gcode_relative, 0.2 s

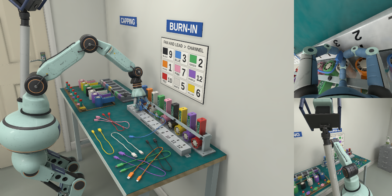R 545 -168 37, -3 -32 -95, 86 48 -19, 16, tips 0 -20 132, 8 5 125, -16 9 132. Base. Camera -102 -1433 683, 45 82 -37, 88 -48 -1

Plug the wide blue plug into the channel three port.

G91 G1 X0.0 Y0.0 Z0.0 A0.0 B0.0 C0.0 S21.1
M100 (index) 4.9 2.7 4.1
M100 (middle) -1.2 0.4 0.0
